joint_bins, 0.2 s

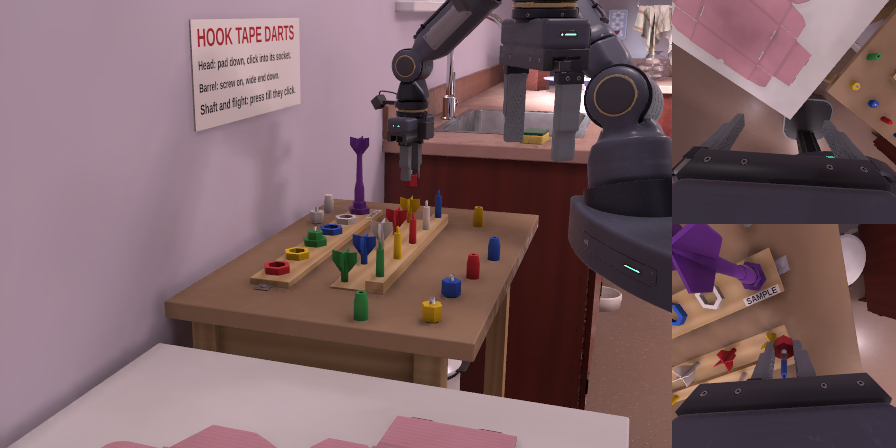R joints 43 24 -6 96 -15 46 9, 338 -536 942, 0 0 -100, -74 -68 0, 25. L joints -14 12 -13 93 -18 76 5, 430 270 1140, 0 0 -100, 0 -100 0, 110. Torso joints 570. Camera 781 1034 1266, -17 -95 -26, -98 18 0

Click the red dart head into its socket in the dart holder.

110 131 138 129 115 132 156 0 128 128 128 128 128 128 128 255 129
